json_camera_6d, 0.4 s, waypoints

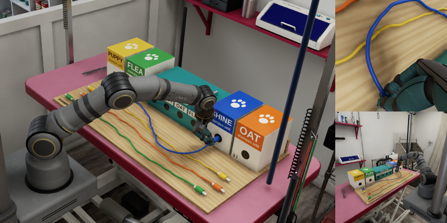R 151 110 1663, 56 73 38, -64 9 76, 1, tips 14 31 105, 18 42 105, 4 46 105. Base. Camera 1889, 7 -83 -55
{"arm": {"position": [0.151, 0.110, 1.663], "rotation": [-0.523, 0.675, -0.521, -0.640, 0.093, 0.763], "gripper": 0.001, "thumb": [0.014, 0.031, 0.105], "index": [0.018, 0.042, 0.105], "middle": [0.004, 0.046, 0.105]}, "base": [0.000, 0.000, 0.000]}

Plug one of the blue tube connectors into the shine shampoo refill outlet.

{"arm": {"position": [0.150, 0.108, 1.662], "rotation": [-0.522, 0.683, -0.511, -0.632, 0.092, 0.769], "gripper": 0.029, "thumb": [0.013, 0.017, 0.104], "index": [0.018, 0.062, 0.105], "middle": [0.003, 0.060, 0.105]}, "base": [0.000, 0.000, 0.000]}
